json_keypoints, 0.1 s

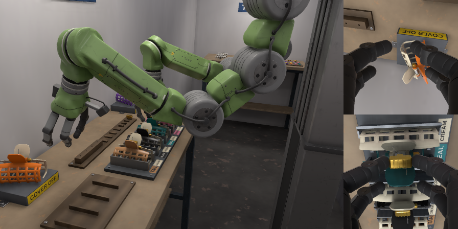R 436 -32 952, 0 0 -100, -100 2 0, 23, tips 18 -19 145, 18 20 147, -18 29 147, -18 -29 147. L 547 332 1019, 35 -16 -92, 0 98 -17, 20, tips 19 18 147, 18 -18 147, -18 -40 147, -18 41 147. Base. Camera 127 899 1333, 23 -91 -35, -96 -26 4
{"right": {"points": [436.2, -32.3, 1071.8, 457.6, -32.5, 951.7, 414.3, -31.7, 951.8], "thumb": [18.4, -19.4, 145.1], "index": [18.4, 19.8, 146.6], "middle": [-18.4, 29.1, 146.8], "ring": [-18.4, -29.1, 146.6]}, "left": {"points": [505.7, 351.4, 1130.1, 547.3, 351.8, 1015.8, 547.5, 312.1, 1022.8], "thumb": [18.5, 18.1, 146.8], "index": [18.4, -18.2, 146.6], "middle": [-18.4, -40.4, 147.0], "ring": [-18.4, 41.2, 147.0]}, "base": [0.0, 0.0, 0.000]}

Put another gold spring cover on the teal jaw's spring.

{"right": {"points": [437.0, -32.6, 1065.1, 451.4, -32.6, 945.2, 422.9, -32.0, 945.1], "thumb": [18.3, -15.5, 143.7], "index": [18.4, 14.3, 145.7], "middle": [-18.4, 29.2, 146.8]}, "left": {"points": [505.7, 351.4, 1130.1, 547.3, 351.7, 1015.8, 547.5, 312.1, 1022.8], "thumb": [18.5, 18.2, 146.8], "index": [18.4, -18.5, 146.8], "middle": [-18.4, -40.7, 147.0], "ring": [-18.4, 41.5, 147.0]}, "base": [0.1, 0.0, 0.000]}
